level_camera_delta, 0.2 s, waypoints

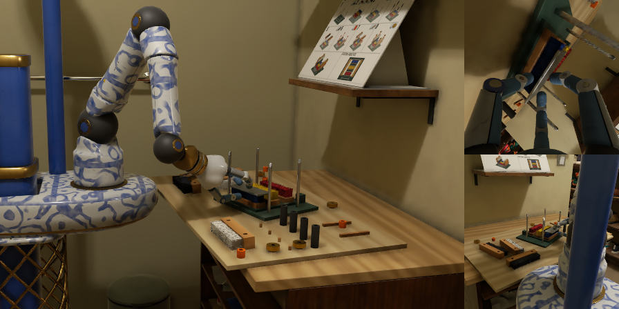R 33 365 1393, 70 50 51, 40 -87 29, 30, tips 0 -23 146, 20 11 146, -20 12 146. Base. Camera 445, 0 20 98, 100 -3 0

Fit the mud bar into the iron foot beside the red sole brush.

R507500505500500500487t500507498i492496497m508495497 B500500500
